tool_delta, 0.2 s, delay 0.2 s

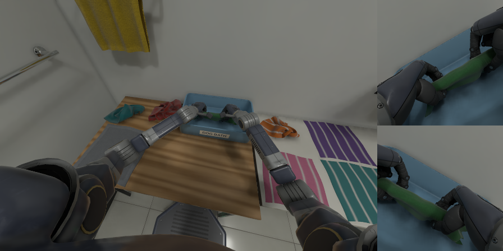R 213 572 523, -21 92 32, 11 -30 95, 17, tips 16 17 125, 26 53 127, 6 45 124, -10 43 56, -22 42 51. L 91 577 536, 31 93 22, -25 30 -92, 12, tips 15 -33 123, 23 -61 125, 6 -58 124, -10 -43 56, -22 -42 51. Base. Head 10 52. Camera 618, 0 79 61, 100 0 0

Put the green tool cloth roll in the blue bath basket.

R501479501510500502485t499516498i496488496m500498498r500500501l500500500 L502520500490501497488t501494498i499503499m500501500r500500501l500500501 B500500500 E501499
